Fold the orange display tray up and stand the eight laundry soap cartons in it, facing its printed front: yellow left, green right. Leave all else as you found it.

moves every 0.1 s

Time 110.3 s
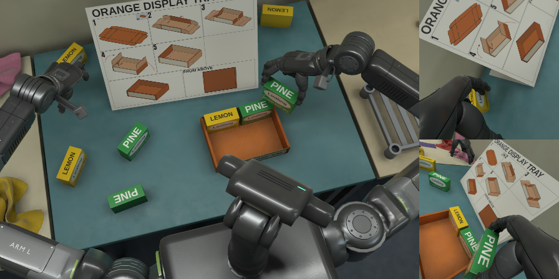C569 R546753380486597478416501555086t515498625i523598625m506598625r490542556l478541551e637722334 L411766389481598509458500409093t515507624i524399625m506400625r490460566l478461560e386705287

R483502486501466500500 L484500557502508503500e520508547
R483503485500465500500 L486500557502508503500e525510551
R483504485500465500500 L486500556502509503500
R483505486500465500500 L488499549502508503500
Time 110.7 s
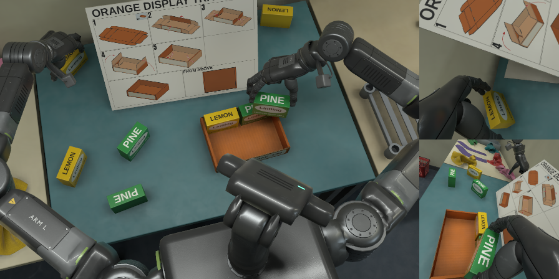C569 R540755375497597474401500511086t515498625i523598625m506598625r490542556l478541551e629724344 L405766411479597512448500414093t515507624i524399625m506400625r490460566l478461560e395709306

R483504486500466500500 L491500538501506502500
R485503487500470500500 L496499521
R489503489500477500500 L499499507
R494501493500486500500t501515502m500492501r499501499l500501500
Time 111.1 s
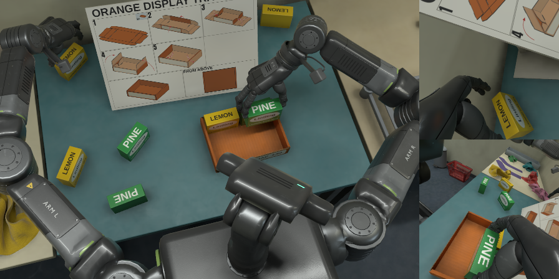C569 R535757371507597475404500473086t515498625i523598625m506598625r490542556l478541551e619727352 L403766419479597513445500416093t515507624i524399625m506400625r490460566l478461560e403714317

hold
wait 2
R500499499
hold
hold
